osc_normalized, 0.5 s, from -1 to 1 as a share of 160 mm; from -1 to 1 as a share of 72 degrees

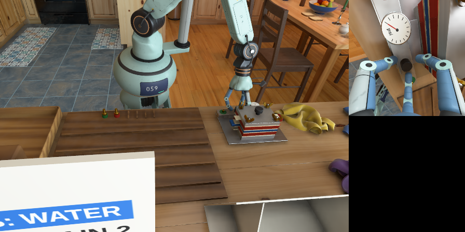R 374 280 50, 25 -7 -97, 50 -85 19, 45, tips 0 -31 146, 29 12 146, -22 18 146. Base. Camera 1040 -329 681, -70 32 -63, 38 92 5

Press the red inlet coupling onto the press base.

[-0.040, 0.010, 0.229, 0.000, 0.000, 0.000, 0.41, 0.000, 0.006, -0.004, -0.009, -0.001, -0.003, -0.004, -0.007, -0.002, 0.000, 0.000, 0.000]
